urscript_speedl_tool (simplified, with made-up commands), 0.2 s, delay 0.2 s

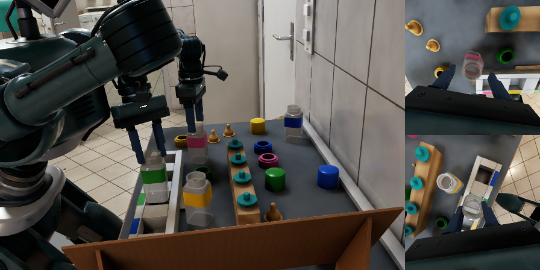R -138 343 717, 14 97 -22, -83 0 -55, 41. L -49 377 979, 1 100 0, -25 0 -97, 75. Base. Camera 509, -3 39 92, 100 8 0

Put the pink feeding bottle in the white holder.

right: speedl(in_tool([-0.013, -0.002, 0.048, 0.00, 0.00, 0.00]), a=5)
right: rq_move(164)
left: speedl(in_tool([0.000, -0.001, 0.061, 0.00, 0.00, 0.00]), a=5)
left: rq_move(81)
set_base([0.000, 0.000, 0.00])
